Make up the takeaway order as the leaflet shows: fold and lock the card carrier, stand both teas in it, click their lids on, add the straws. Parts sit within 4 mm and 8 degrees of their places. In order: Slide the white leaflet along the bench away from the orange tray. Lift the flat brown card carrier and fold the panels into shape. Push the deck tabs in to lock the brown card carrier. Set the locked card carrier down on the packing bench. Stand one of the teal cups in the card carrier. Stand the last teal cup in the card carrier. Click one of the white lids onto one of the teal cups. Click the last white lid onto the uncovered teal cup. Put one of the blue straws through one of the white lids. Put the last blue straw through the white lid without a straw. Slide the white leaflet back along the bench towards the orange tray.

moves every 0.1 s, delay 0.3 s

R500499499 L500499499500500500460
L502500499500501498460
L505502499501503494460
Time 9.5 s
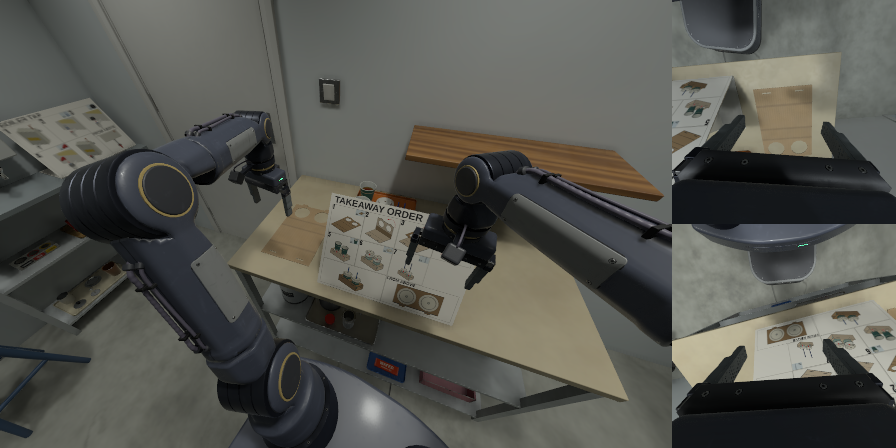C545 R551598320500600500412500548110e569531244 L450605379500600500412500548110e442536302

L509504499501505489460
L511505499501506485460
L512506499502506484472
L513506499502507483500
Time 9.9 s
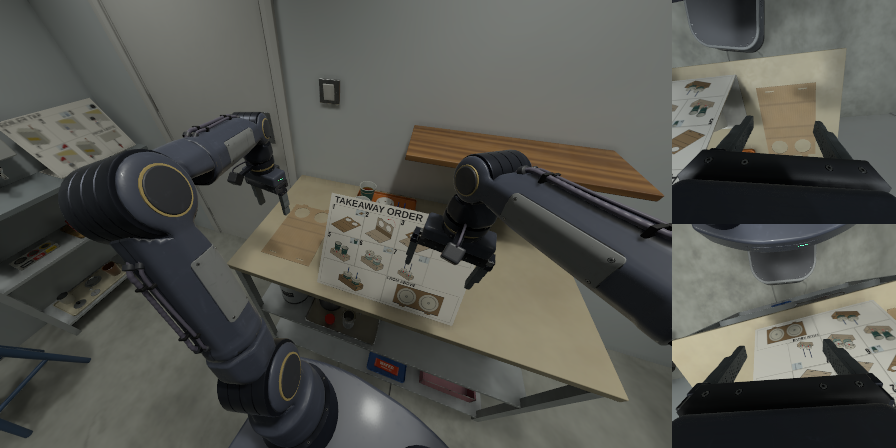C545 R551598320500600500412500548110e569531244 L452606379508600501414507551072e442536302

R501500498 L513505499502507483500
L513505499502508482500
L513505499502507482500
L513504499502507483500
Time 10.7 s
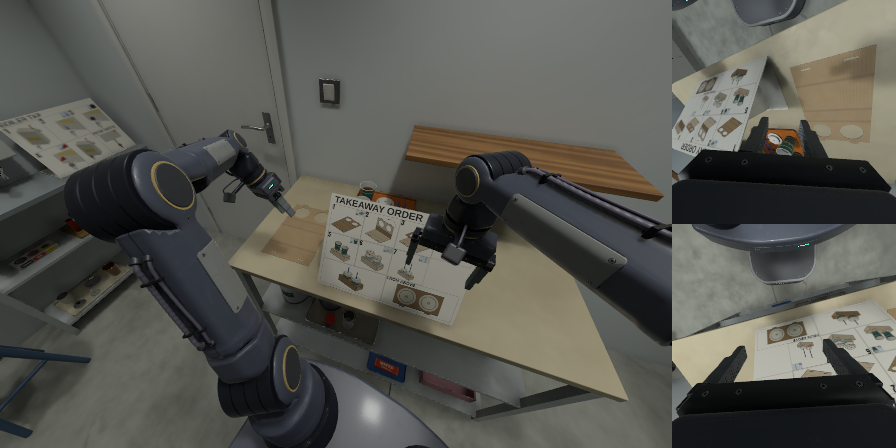C545 R551598320500600500412500548110e569531244 L463612380556583499441542569044e440538306

L511503498502507483500
L512503498502507483500
L511503498501507482500
L511503498501508482500
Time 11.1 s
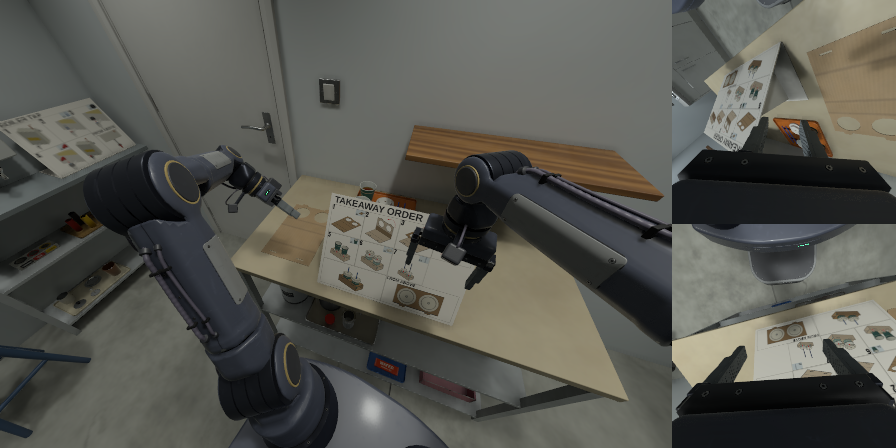C545 R551598320500600500412500548110e569531244 L467613380572569495457551575044e438542312

L511503498502508483500
L511503498502507483500
L511503497502507483500
L510503497502507482500
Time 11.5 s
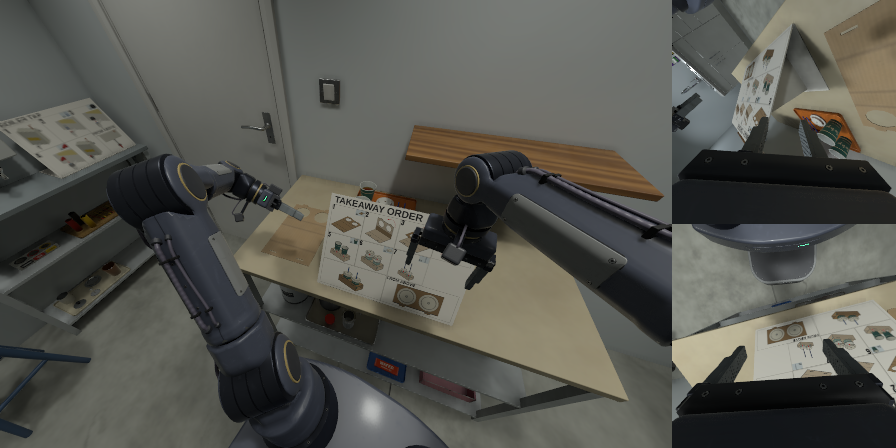C545 R551598320500600500412500548110e569531244 L472615379586549488479557580044e434548319

L510502497502507482500
L509502498501507483500
L510502497501508483500
L509503498502507484500
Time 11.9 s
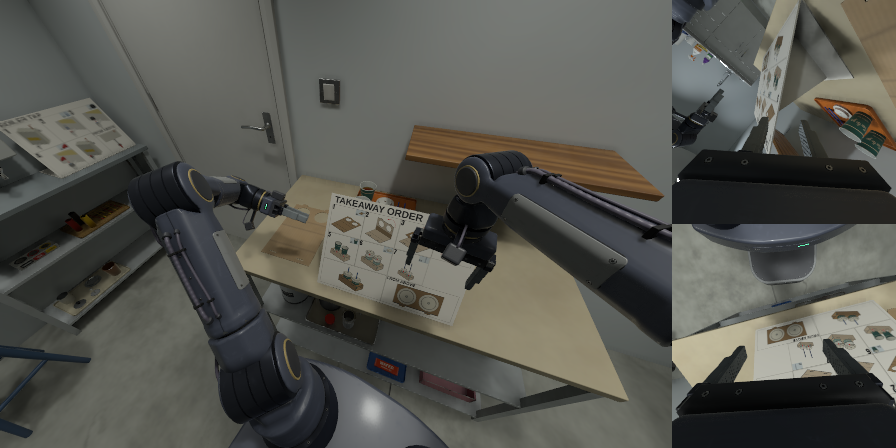C545 R551598320500600500412500548110e569531244 L476616379594527480501557582044e431556327

L507502497502506486500
L505501498501504489500
L504500498501503493500
L502500498500501497500
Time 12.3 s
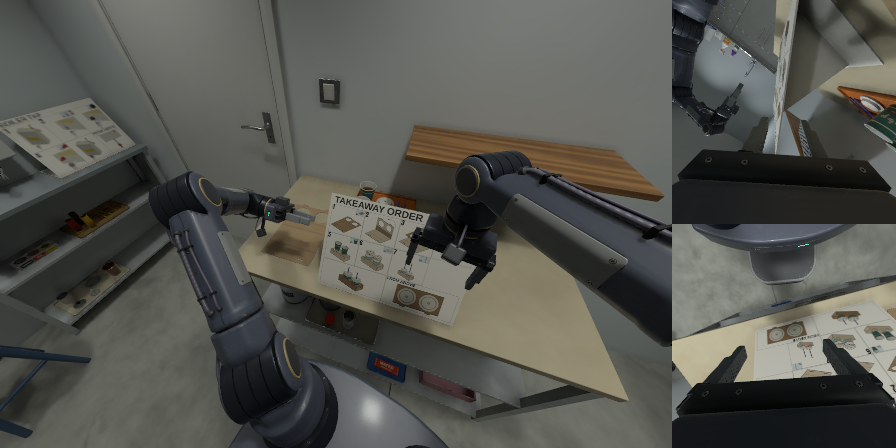C545 R551598320500600500412500548110e569531244 L479618378595504470524551582044e428565335

L501499498
L500499499500500500500
L500499499
hold
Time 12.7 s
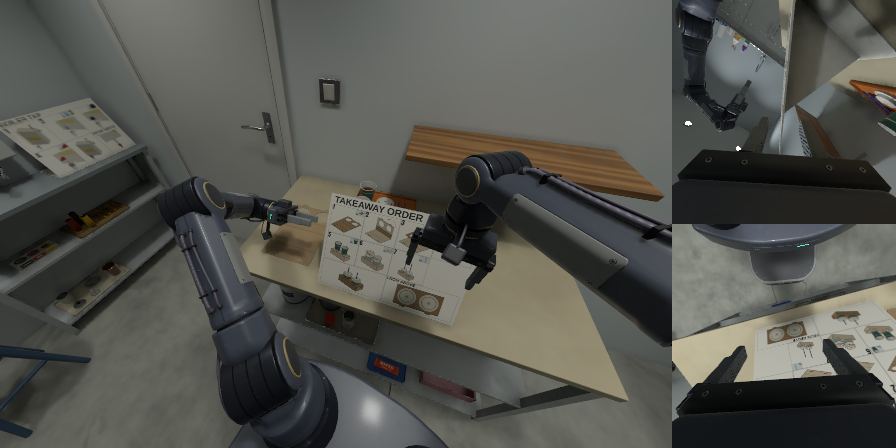C545 R551598320500600500412500548110e569531244 L480618378595500468528550582044e428568337

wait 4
L501498498
hold
hold
hold
L511499495
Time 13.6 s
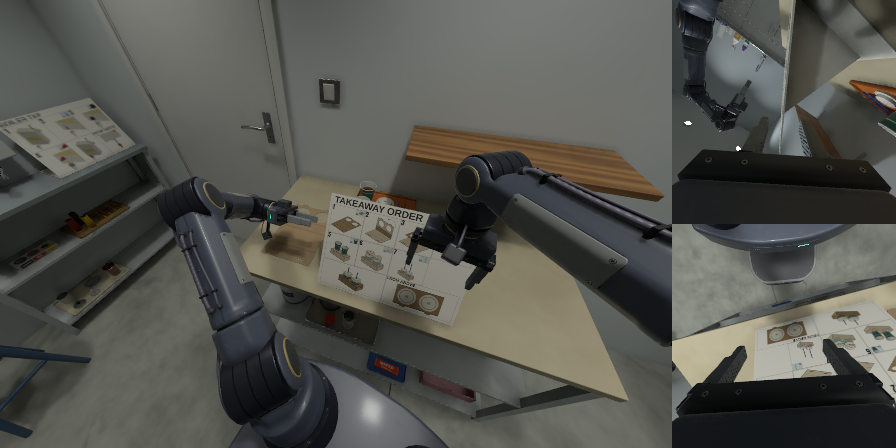C545 R551598320500600500412500548110e569531244 L480618378595500468528550582044e428568336

L522499491
L531499487
L533499487
L528499489
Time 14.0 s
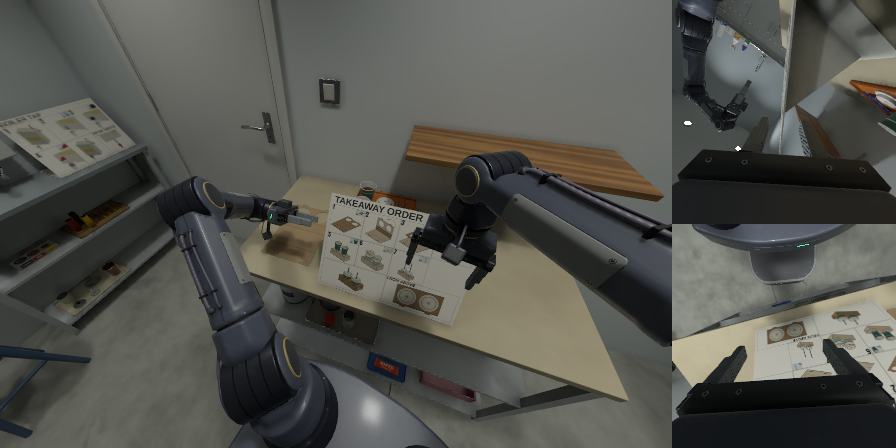C545 R551598320500600500412500548110e569531244 L484618377595500468528550582044e429566336

L521499491
L511499494
hold
hold
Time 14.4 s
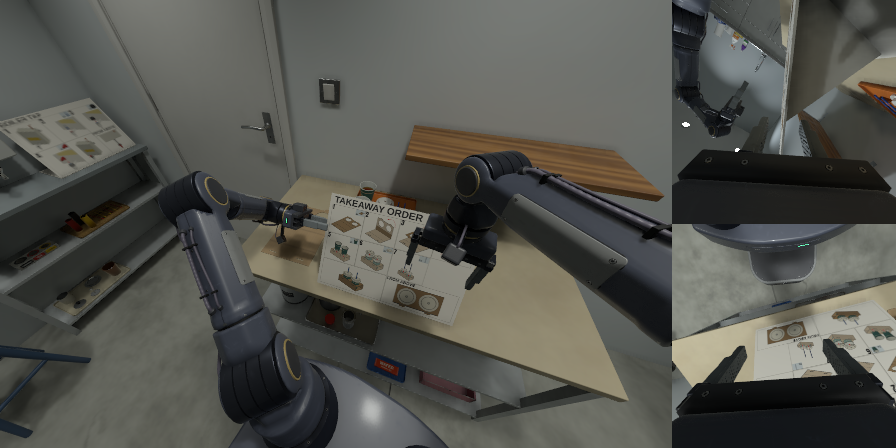C545 R551598320500600500412500548110e569531244 L495618373595500468528550582044e431564336

L500499499500500500460
L500499499500500500460
L501499499500500500460
L500499499500500500460
L500499499500500500473
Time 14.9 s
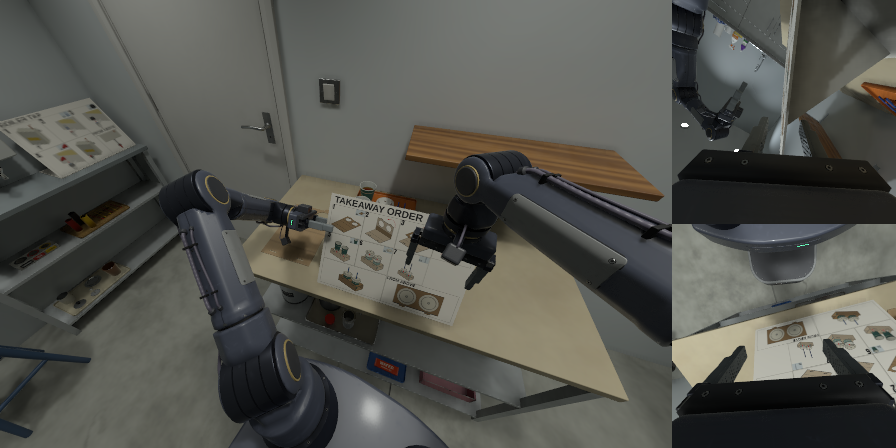C545 R551598320500600500412500548110e569531244 L497618372595500468528550582044e432563336

hold
hold
hold
hold
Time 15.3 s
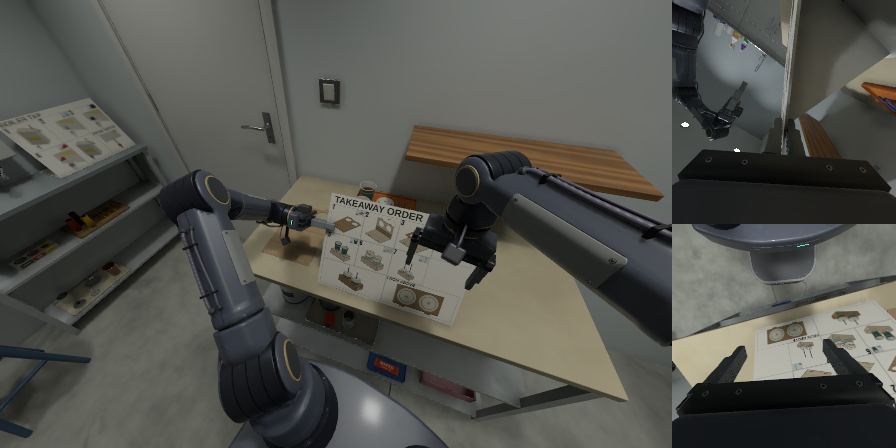C545 R551598320500600500412500548110e569531244 L497618372595499468528550582003e432563336

hold
L511499495
L523499491
L536499486
L543499483
L548499481
L550499480
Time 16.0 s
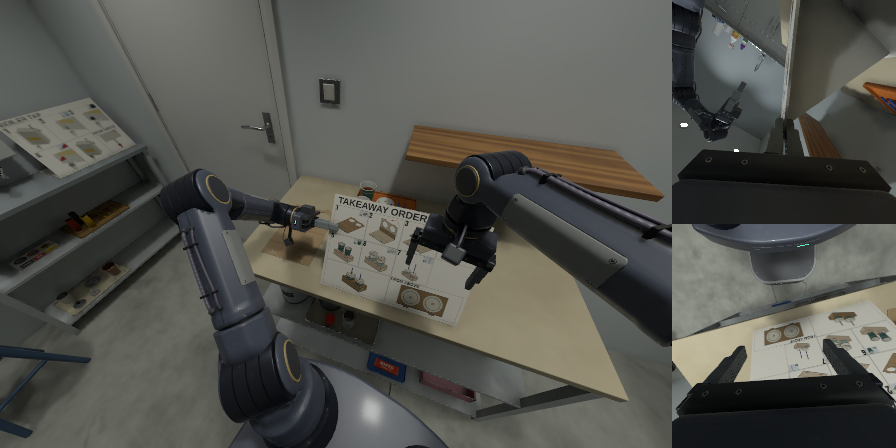C545 R551598320500600500412500548110e569531244 L503618371595500469527550582003e434562336

L551499481
L551499481
L550499480
L551498480
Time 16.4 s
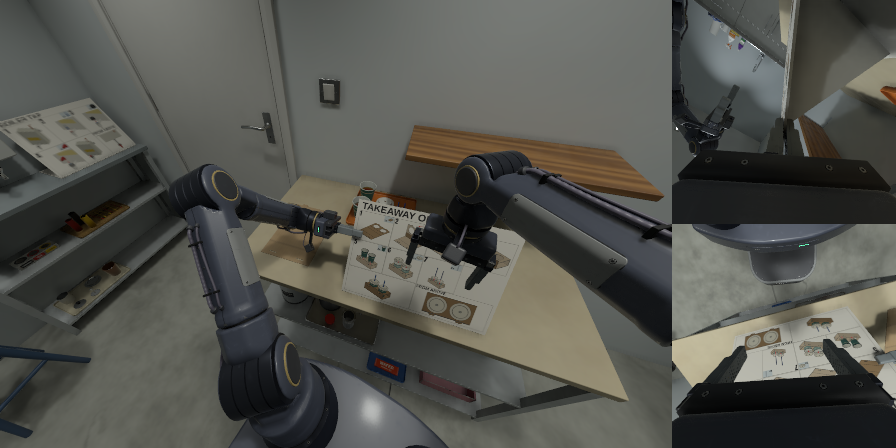C545 R551598320500600500412500548110e569531244 L522618364595500469527550582003e440560337

L547498481e523503509
L542498483
L535498486
L525498490500500499527
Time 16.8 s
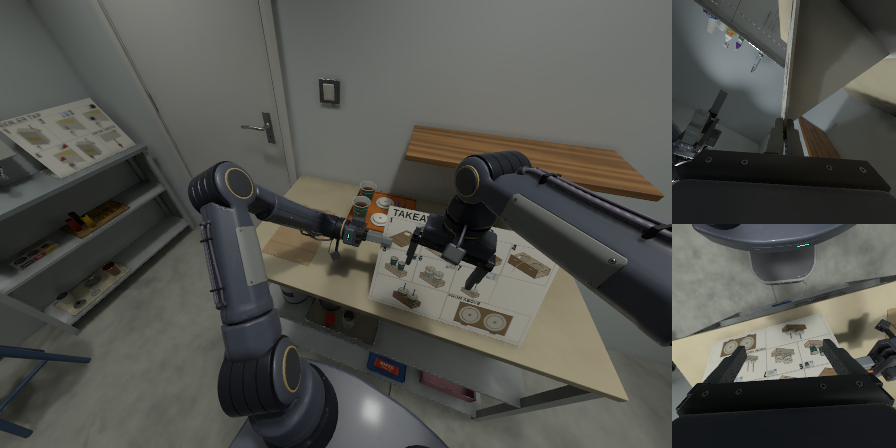C545 R551598320500600500412500548110e569531244 L543618357595500468527550582003e447561340

L514498495
hold
hold
L499500499
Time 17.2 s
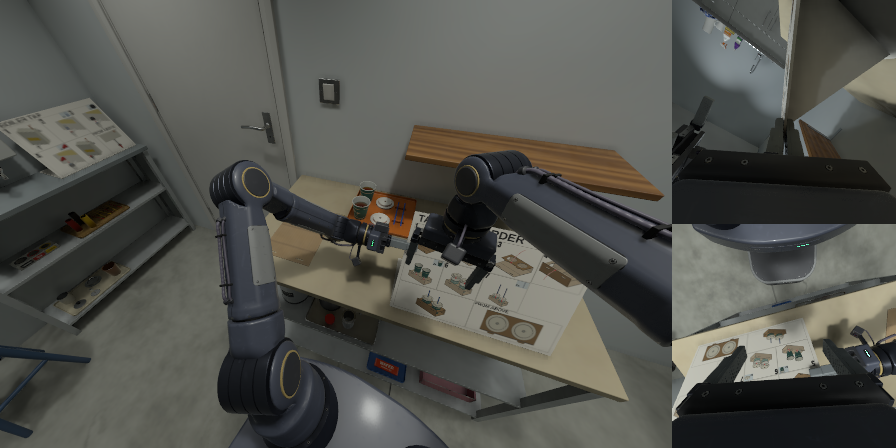C545 R551598320500600500412500548110e569531244 L556618352595501468527550582008e453562342

hold
hold
hold
hold
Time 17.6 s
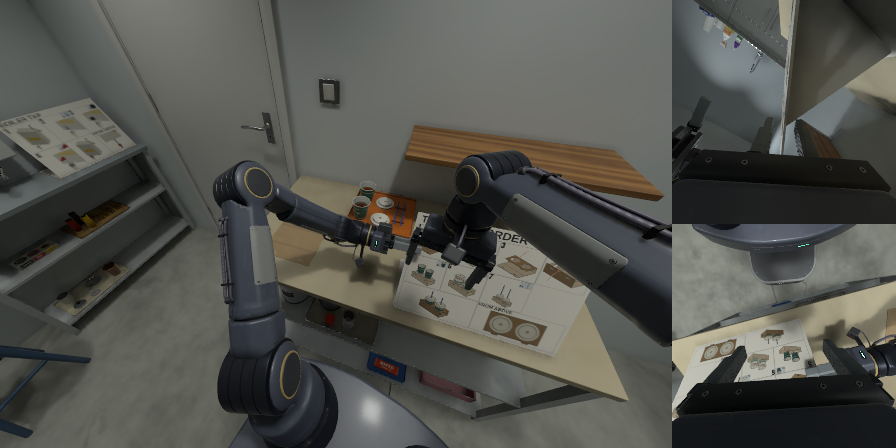C545 R551598320500600500412500548110e569531244 L556618352595500468527550582030e453562343

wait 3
L488499503
L476499508
L467497511500500502500
L467494510500499504500
L476486506499496509500
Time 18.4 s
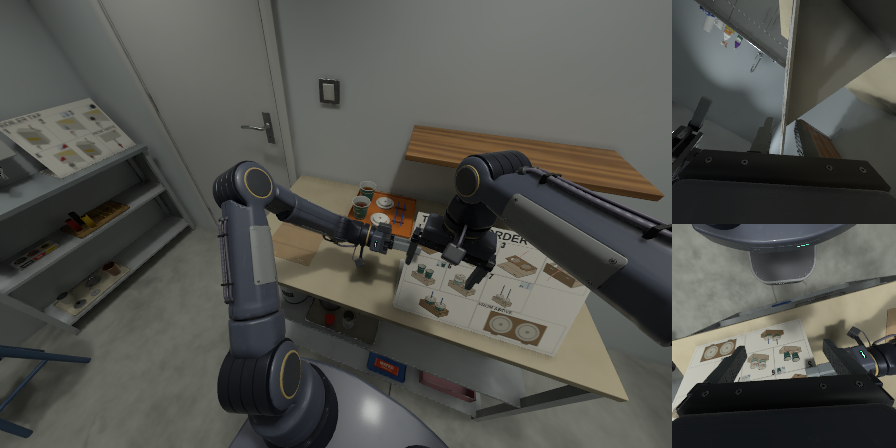C545 R551598320500600500412500548110e569531244 L553618353595500468527550582030e450562342

L487478502498494514500
L495473498498493517500
L495473498499492518500
L494474499499492518500
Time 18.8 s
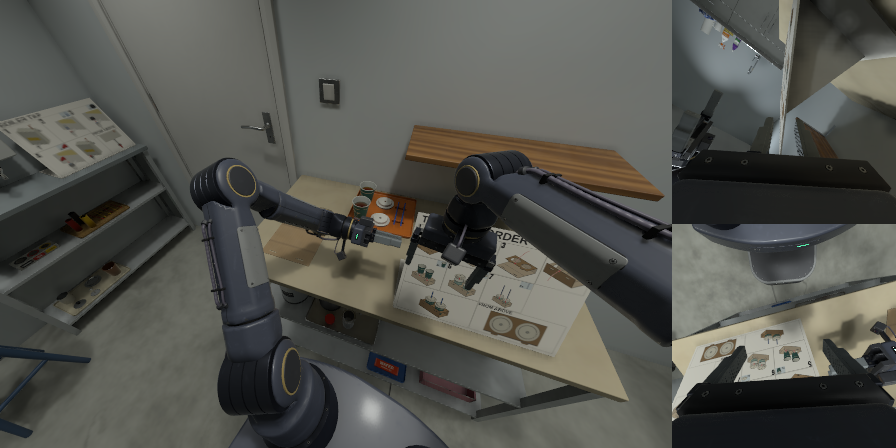C545 R551598320500600500412500548110e569531244 L541613357596511473517554582030e446552332

L493473499498493518500
L493473499498493518500
L493473499498492518500
L493473498498492518500
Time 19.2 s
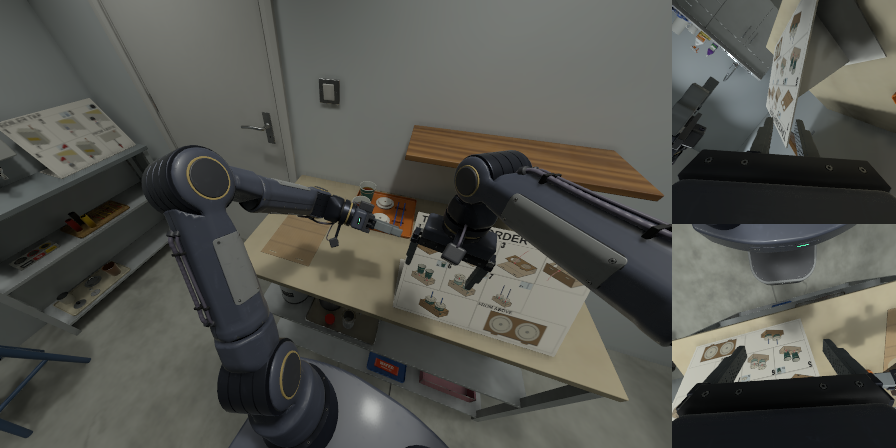C545 R551598320500600500412500548110e569531244 L539604357593531482497557582030e445540314

L492473498498493518500
L492474497498493518500
L490476498498493518500
L486479496498492518500
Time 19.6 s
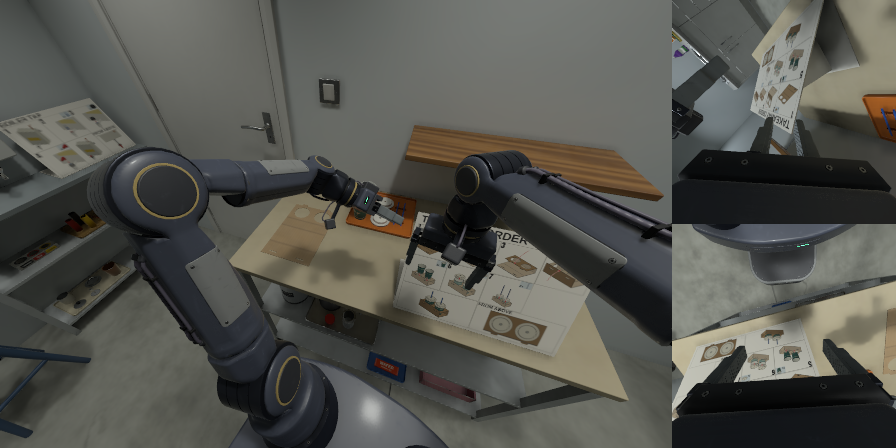C545 R551598320500600500412500548110e569531244 L536593357584554490474556579030e444535301

L482483495498492518500
L479488494498492517500
L475493493498492518500
L471497492499492518500
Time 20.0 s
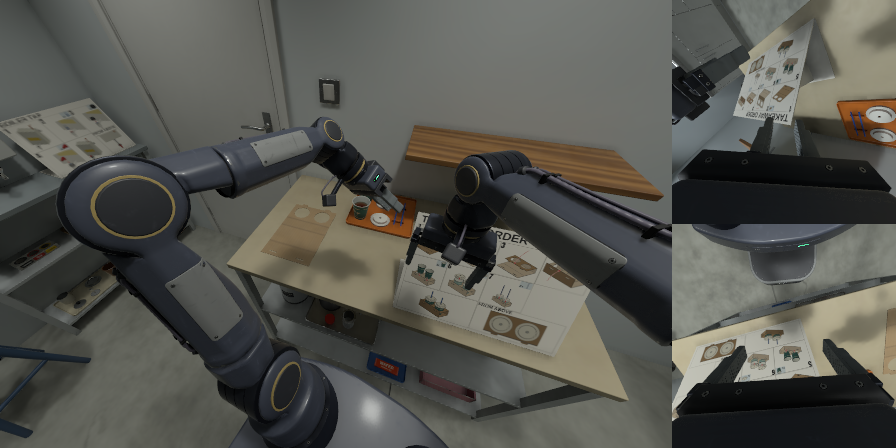C545 R551598320500600500412500548110e569531244 L531584356568573496452549573030e443534296

L468500491499493518500
L467501490498493518500
L466502489498493518500
L467503489498493518500
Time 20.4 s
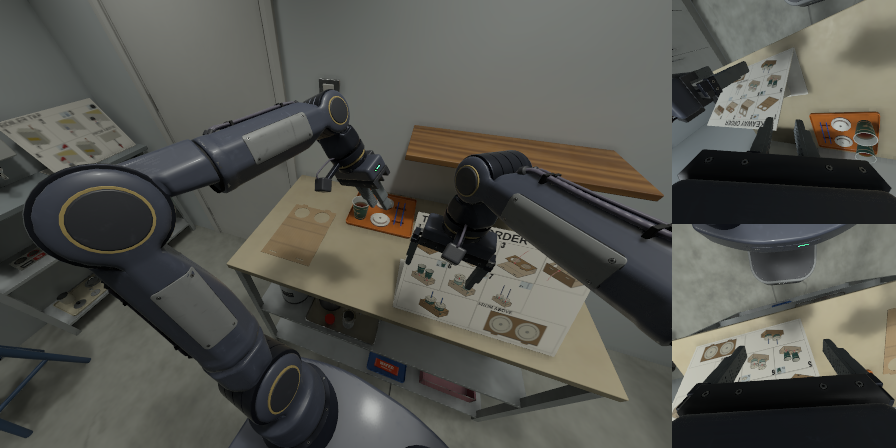C545 R551598320500600500412500548110e569531244 L521581353548587501434536566030e441534292

L467504489498492518500
L468506490498492518500
L470507491498493517500
L476507492499495514500
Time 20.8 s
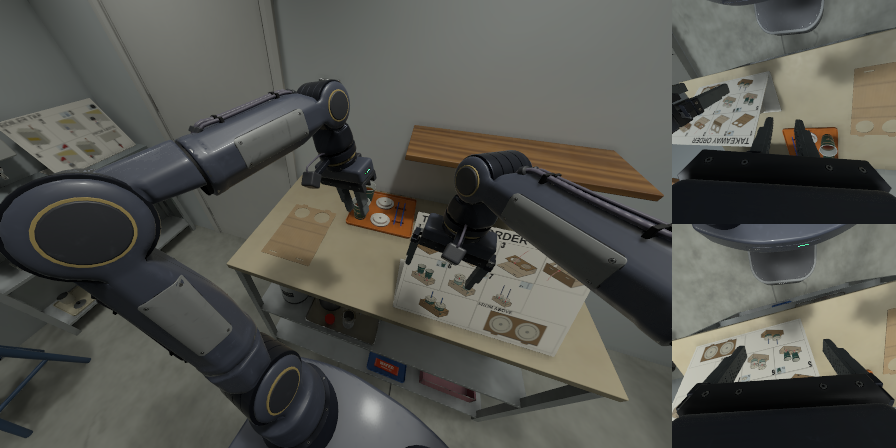C545 R551598320500600500412500548110e569531244 L507582349525597502420519557030e440534290

L483505494499496510500
L490503495
L497501498500499502500
hold
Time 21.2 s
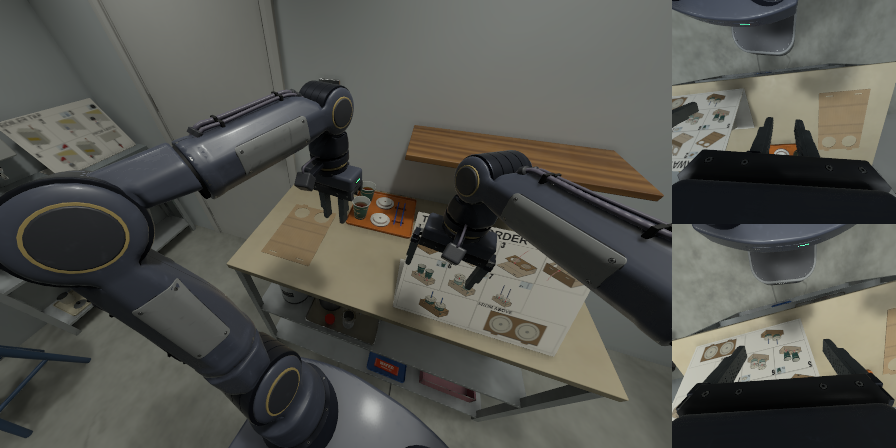C545 R551598320500600500412500548110e569531244 L496585346503600501413502549030e440534289

hold
hold
hold
B501503502
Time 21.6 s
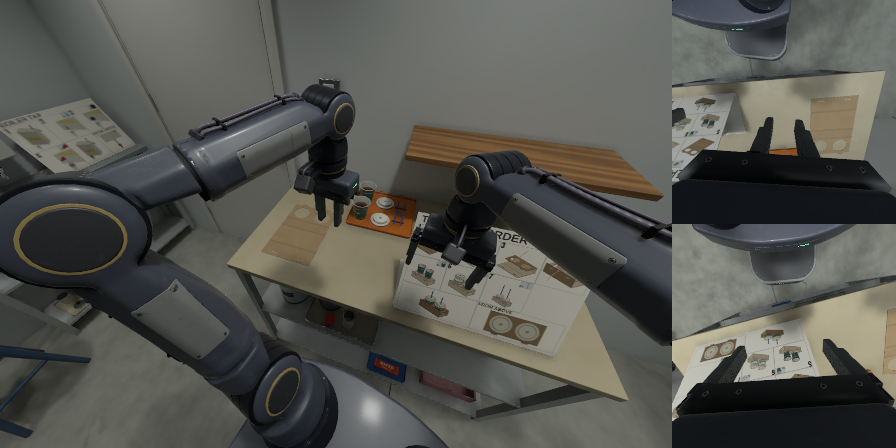C545 R551598320500600500412500548110e569531244 L494586346500600500412500547030e440534289

B503514507
B505528514
L496500501 B507543522
B509554527
B510560530
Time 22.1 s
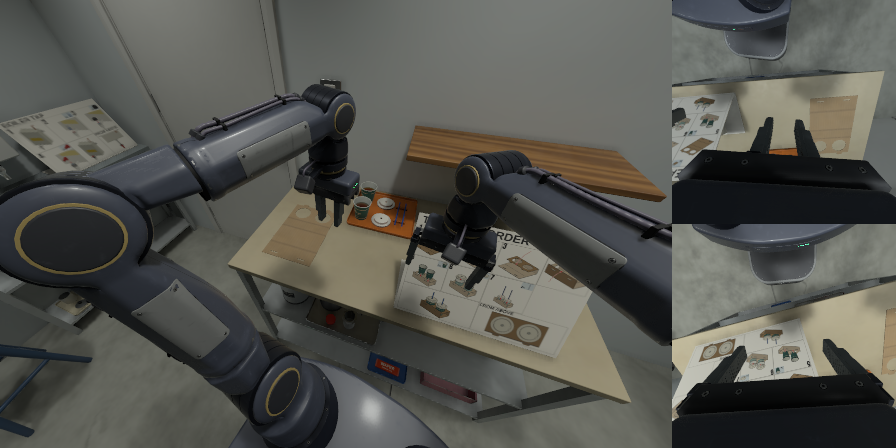C544 R551598320500600500412500548110e566531247 L494586346500600501412499548030e437534291

B510562532
B509558530
B508552527
L501499498 B507540521
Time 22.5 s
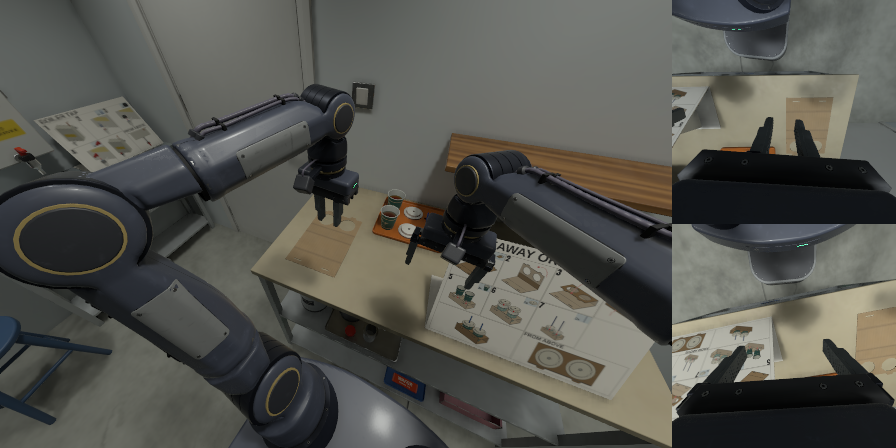C545 R551598320500600500412500548110e567531247 L494586346500600500412500547030e437534290

B505527515
B502511506
hold
hold
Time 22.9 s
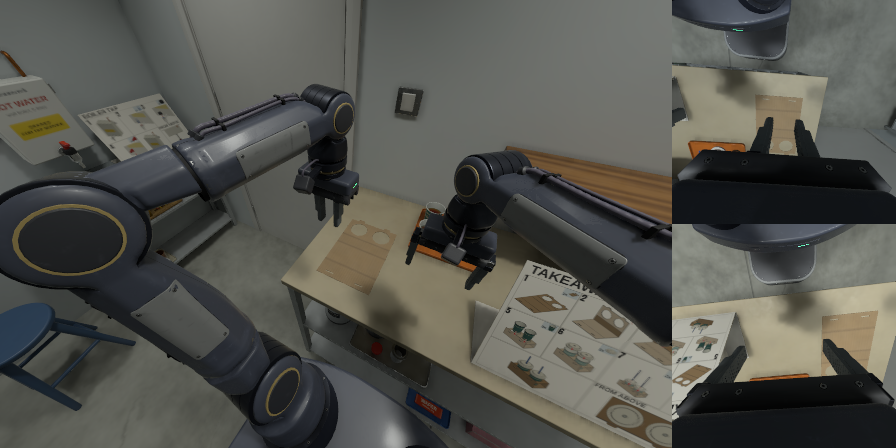C545 R551598320500600500412501548110e569531244 L494586345500600500412500548030e440534289

hold
hold
hold
hold
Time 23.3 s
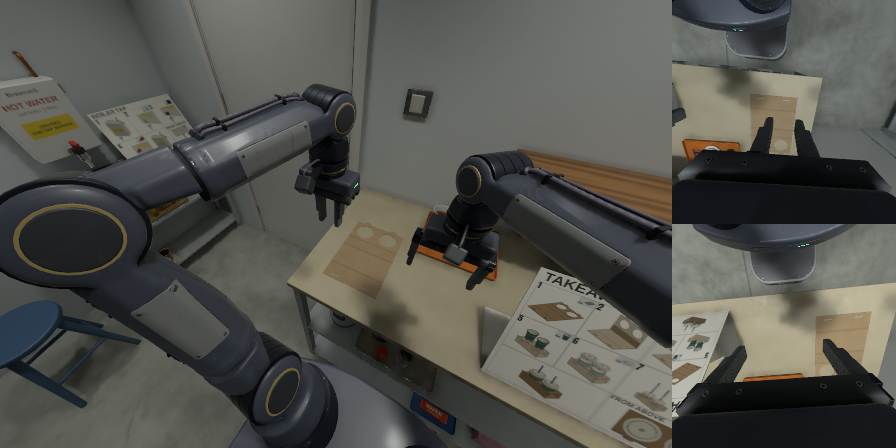C545 R551598320500600500412500548110e569531245 L494586345500600501412500548030e439534289

hold
R499503500503501503460 L506508507500500500516
R497506502506502507460 L513517516
R496510503509502510460 L520526525
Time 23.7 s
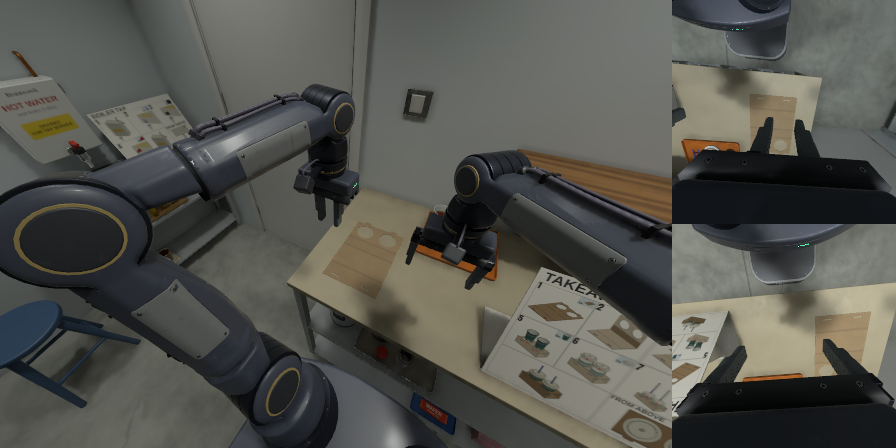C545 R551598320500600500412500548110e569531244 L494586346500600500412500548030e440534289

R494512503510502512500 L524531529
R493513504511503514500 L526535532
R493512504512503515460 L526535533
R493512504512503515460 L527535534
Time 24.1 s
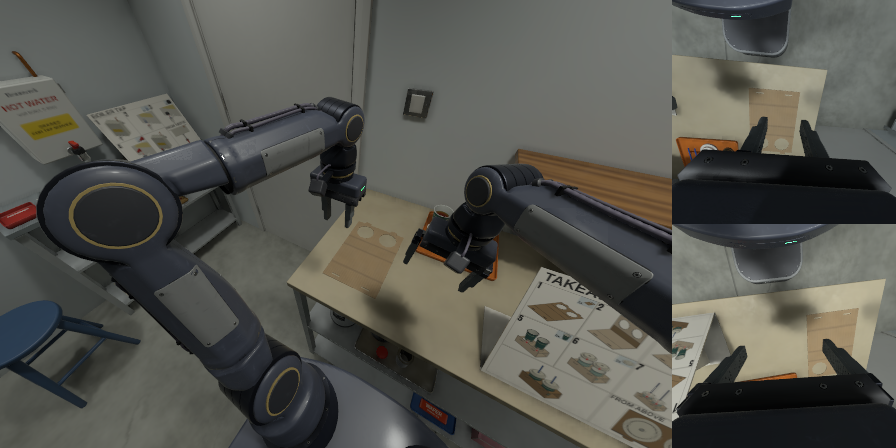C545 R549602321487599511415484549095e572531240 L501596355500600500412500548046e446534300

R494512504512503514460 L527535534
R493512504512504514472 L527535534
R493511504512504514500 L526535534
R494511504512503515500 L526535534
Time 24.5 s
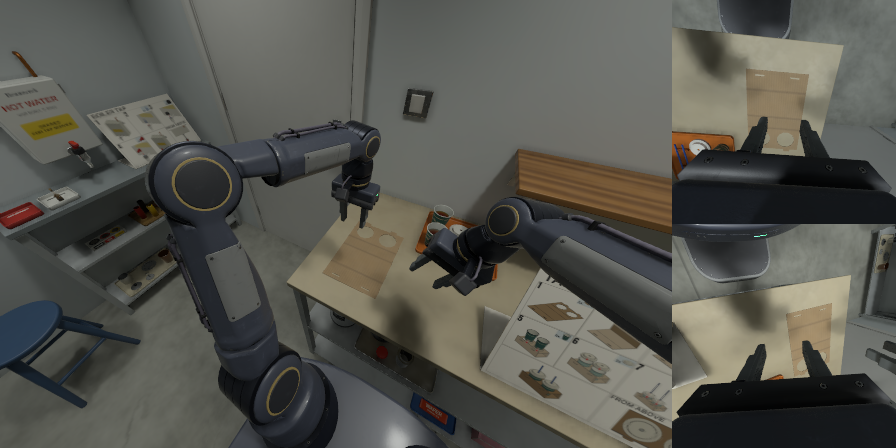C545 R546608324468591527423459548037e576532234 L512610369500600500412500548046e456539315

R495511504512503514500 L526535534
R494511504512503514500 L526536534
R494510504512503514500 L526535533
R494510503512503514500 L526533533
